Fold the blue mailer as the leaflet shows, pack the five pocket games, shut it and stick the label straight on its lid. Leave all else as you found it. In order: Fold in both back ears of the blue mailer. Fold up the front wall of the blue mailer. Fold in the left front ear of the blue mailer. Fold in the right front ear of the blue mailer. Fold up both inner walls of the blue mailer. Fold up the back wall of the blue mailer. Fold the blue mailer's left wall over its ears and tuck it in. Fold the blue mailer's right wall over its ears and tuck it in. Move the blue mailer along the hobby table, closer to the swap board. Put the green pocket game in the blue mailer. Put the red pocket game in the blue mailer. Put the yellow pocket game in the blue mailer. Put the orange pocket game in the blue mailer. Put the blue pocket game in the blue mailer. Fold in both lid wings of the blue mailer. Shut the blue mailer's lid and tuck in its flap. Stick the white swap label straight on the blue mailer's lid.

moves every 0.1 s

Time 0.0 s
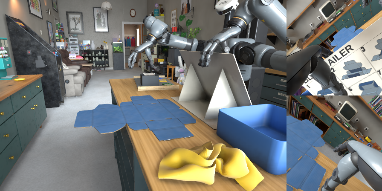C516 R499528494500600500403500475096t517487622i529606624m506607625r482607621e537489588 L574518428501600499597499526096t517513622i529394623m506393625r482393621e665522417

hold
R500498500 L500498500
R500494500e500494500 L500494500e500494500
R500488500e500487500 L500488500e500487500
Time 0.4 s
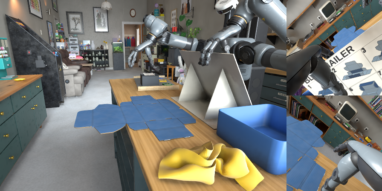C516 R499526494500600500403500475096t517487622i529606624m506607625r482607621e537488588 L574516427501600500597499526096t517513622i529394623m506393625r482393621e665521416

R500482500e500482500 L500482501e500482500
R500477501e500479500 L501477501e499479500
R500473501e500476500 L500473500e498475499
R500474500e500476500 L500474500e499475499
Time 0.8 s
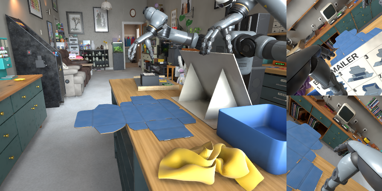C516 R499515494500600500403500475096t517487622i529606624m506607625r482607621e537479588 L574505428501600499597499526096t517513622i529394623m506393625r482393621e665512416

R500476500e500477500 L500476500e500477500
R500479500e500478500 L500479500e501478500
R500479500e500479500 L500480500e501479500
R500479500e500480500 L500479500e500480500
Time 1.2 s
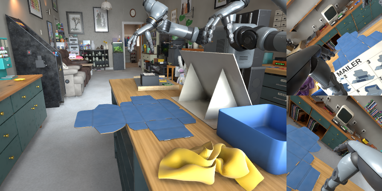C516 R499505494500600500403500475096t517487622i529606624m506607625r482607621e537469588 L574496427501600499597499526096t517513622i529394623m506393625r482393621e665502416

R500479500e500479500 L500479500e500480500
R500480500e500479500 L500480500e501480500
R500481500e500480501 L501480501e501480500
R501480501e500480501 L501479501e500480500
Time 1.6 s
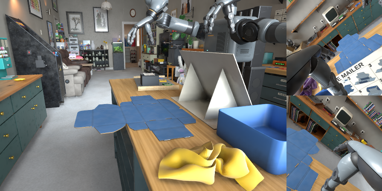C516 R499497494500600500403500475096t517487622i529606624m506607625r482607621e537460588 L574488428501600500597499526096t517513622i529394623m506393625r482393621e665493416

R501480501e500480501 L500480500e500480500
R500480500e500480500 L500480500e500480500
R500480500e500480500 L500480500e500480500
R500482500e500481500 L500482500e501482501
